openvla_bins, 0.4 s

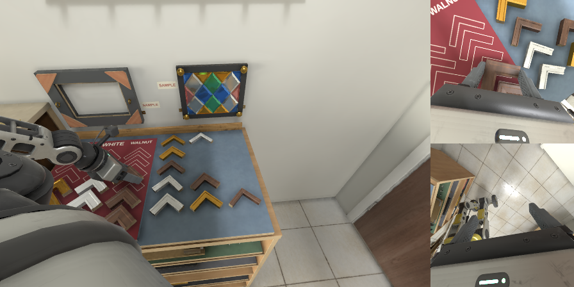R 440 208 47, 0 73 68, 82 39 -42, 110. L -269 95 583, 29 41 86, 77 43 -47, 71. Base. Head 35 43. Camera 544, 0 -73 -68

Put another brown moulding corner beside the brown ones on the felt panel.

128 128 128 128 128 128 255 124 136 130 128 128 128 142 128 128 128 128 128
